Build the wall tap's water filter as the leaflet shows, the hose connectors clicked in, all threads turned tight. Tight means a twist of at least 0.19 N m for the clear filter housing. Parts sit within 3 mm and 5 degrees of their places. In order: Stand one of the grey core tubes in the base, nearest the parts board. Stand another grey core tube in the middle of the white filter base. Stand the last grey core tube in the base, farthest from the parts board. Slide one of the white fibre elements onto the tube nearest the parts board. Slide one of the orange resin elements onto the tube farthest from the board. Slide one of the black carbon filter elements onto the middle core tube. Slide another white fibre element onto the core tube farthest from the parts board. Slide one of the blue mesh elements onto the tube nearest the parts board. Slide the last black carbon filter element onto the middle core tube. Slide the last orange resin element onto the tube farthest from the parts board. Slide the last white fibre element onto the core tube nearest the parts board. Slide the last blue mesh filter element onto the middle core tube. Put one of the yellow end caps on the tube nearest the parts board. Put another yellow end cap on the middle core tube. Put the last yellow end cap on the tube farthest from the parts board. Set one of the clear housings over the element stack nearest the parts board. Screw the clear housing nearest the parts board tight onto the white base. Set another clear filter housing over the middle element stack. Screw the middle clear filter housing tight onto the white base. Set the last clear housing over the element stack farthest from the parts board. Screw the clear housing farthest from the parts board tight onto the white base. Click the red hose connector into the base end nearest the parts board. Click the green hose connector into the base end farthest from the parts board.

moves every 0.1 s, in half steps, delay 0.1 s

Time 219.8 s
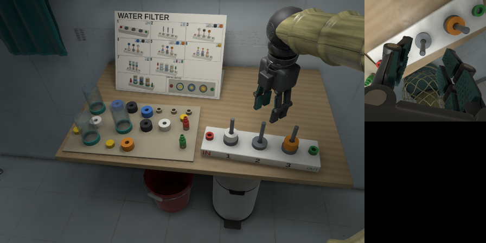C545 R547632396501600501551500414049e569535285

R399516528500510500500e457482554
R399516528500510500500e453484557
R399516528501510502500e451484556
R399516528501510502500e451486556
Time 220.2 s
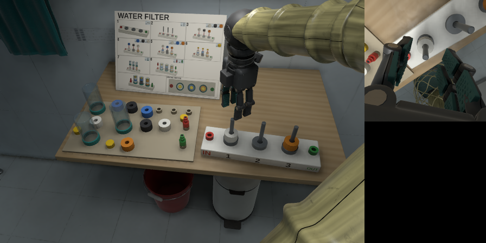C545 R525636402501600501545500411050e558531297

R399514528501508502500e446488557
R400516529500508500500e443490556
R400516529500510500500e442492557
R400514529501510502500e439494554
